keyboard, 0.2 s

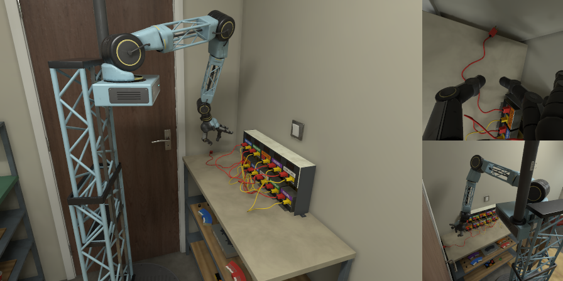R 28 579 1612, 24 91 35, 84 -38 40, 29, tips 0 -27 176, 30 125 156, 0 25 178, -30 124 158. Base. Camera 737, 1 34 94, 100 -2 0

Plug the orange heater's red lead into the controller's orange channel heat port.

> a6 f17 w37 i3 e9 j5 x1
